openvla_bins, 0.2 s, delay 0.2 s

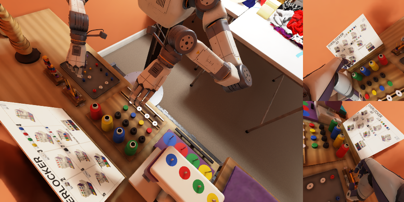R -332 -141 752, -22 48 85, -3 86 -50, 19, tips 17 23 106, 17 70 107, 6 44 74, -10 40 66, -21 39 60. L -31 -39 578, -22 48 85, 65 -57 50, 96, tips 15 12 123, 21 -106 124, 4 -106 125, -13 -107 122, -28 -104 102. Base. Camera 1550, 22 -48 -85

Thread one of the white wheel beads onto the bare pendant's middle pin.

124 121 148 131 123 116 44 128 129 128 128 128 128 128 128 128 128 128 128 128 128 128 128 128 128 128 128 128 255 128 128 128 128 128 128 128 128 128 128 128 128 128 128 128 128 128 128
